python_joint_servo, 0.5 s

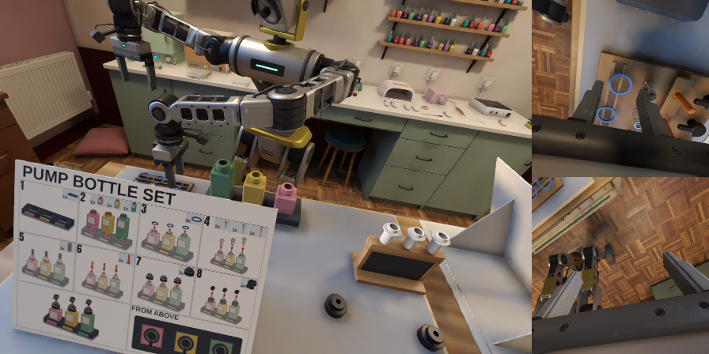R joints 5 100 15 124 -70 101 -143, 300 -360 250, 0 0 -100, 0 -100 0, 110. L joints 88 -7 -99 67 -89 81 3, 440 -101 69, 0 0 -100, 95 32 0, 46. Torso joints 384. Base. Camera 837 343 533, -73 -30 -62, -45 88 11
right.servo_j([0.093, 1.741, 0.269, 2.167, -1.220, 1.767, -2.495])
right.gripper.move(0.110)
left.servo_j([1.529, -0.118, -1.730, 1.173, -1.550, 1.410, 0.049])
left.gripper.move(0.046)
torso.move(0.384)
base.move(0.000, 0.000, 0.000)

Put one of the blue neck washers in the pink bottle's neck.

right.servo_j([0.094, 1.741, 0.269, 2.167, -1.221, 1.767, -2.495])
left.servo_j([1.481, -0.131, -1.762, 1.145, -1.579, 1.369, 0.040])
